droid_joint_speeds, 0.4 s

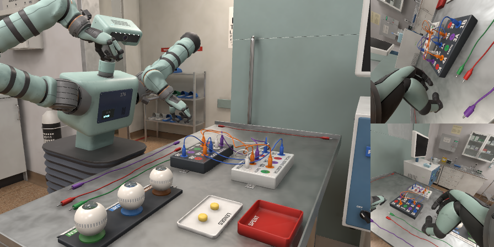R joints 112 113 -47 123 -83 89 -145, 380 -241 1191, 0 50 -87, 100 -1 0, 10, tips 14 23 90, 15 56 91, 5 36 63. L joints 141 40 -103 125 116 -104 137, 428 56 958, 0 36 -93, -100 -1 -1, 11, tips 14 -23 90, 15 -56 91, 5 -37 63. Torso joints 154. Base. Camera 1016 -870 1194, -52 83 -21, 85 53 0

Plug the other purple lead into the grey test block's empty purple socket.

[0.00, -0.01, 0.00, 0.00, -0.01, 0.01, 0.01, 0.88, 0.000, 0.000, 0.000, 0.000, 0.000, 0.000, 0.000, 0.000, 0.000, 0.03, -0.41, -0.22, 0.21, 0.01, -0.03, 0.37, 0.87, 0.000, 0.000, 0.000, 0.000, 0.000, 0.000, 0.000, 0.000, 0.000, 0.000, 0.000, 0.000, 0.000]
